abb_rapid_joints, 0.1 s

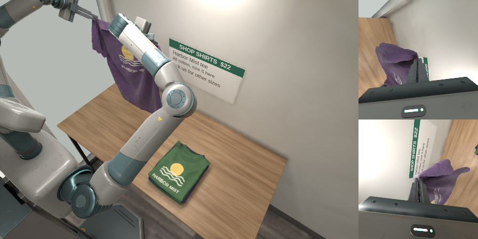R joints 124 18 -83 91 -103 87 -19, 700 -1 777, 76 10 -65, -65 0 -76, 3. L joints 141 57 -108 93 -85 69 -56, 699 400 777, 76 -10 -64, 64 0 76, 3. Torso joints 936. Base. Camera 31 -583 1319, 53 33 -78, 57 -82 4
T_ROB_R: MoveAbsJ [124.1,17.7,-83.0,90.6,-103.1,86.6,-18.5], vmax, fine, tool0;
T_ROB_R: g_MoveTo 3.0;
T_ROB_L: MoveAbsJ [141.1,57.3,-108.3,92.8,-85.2,69.4,-56.4], vmax, fine, tool0;
T_ROB_L: g_MoveTo 3.0;
Set_torso [936.0];
Set_base [0.0,0.0,0.0];

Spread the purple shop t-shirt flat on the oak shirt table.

T_ROB_R: MoveAbsJ [125.1,17.0,-83.3,92.2,-102.9,88.5,-16.0], vmax, fine, tool0;
T_ROB_R: g_MoveTo 5.2;
T_ROB_L: MoveAbsJ [142.4,58.7,-108.6,95.2,-87.0,70.9,-54.7], vmax, fine, tool0;
T_ROB_L: g_MoveTo 5.3;
Set_base [0.2,0.1,0.0];
